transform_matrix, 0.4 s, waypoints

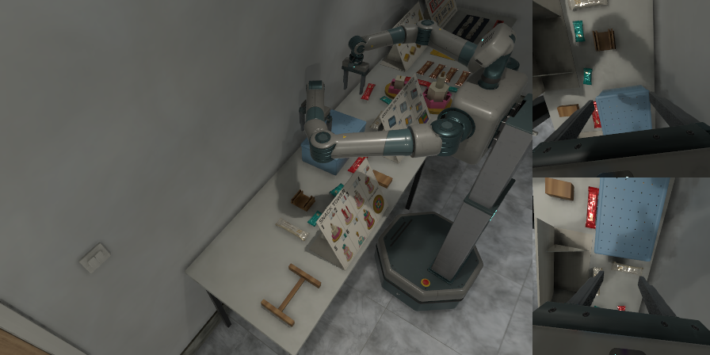R 684 -106 292, 0 0 -100, 99 14 0, 80. L 635 277 293, 0 1 -100, 99 14 0, 128. Base. Camera -202 1319 1560, 50 -41 -76, -72 -68 -10
right matrix: -0.139 0.990 0.001 0.684 0.990 0.139 0.004 -0.106 0.004 0.001 -1.000 0.292; gripper: 0.080
left matrix: -0.139 0.990 0.001 0.635 0.990 0.139 0.005 0.277 0.005 0.002 -1.000 0.293; gripper: 0.128
base: 0.000 0.000 0.000

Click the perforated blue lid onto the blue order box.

done
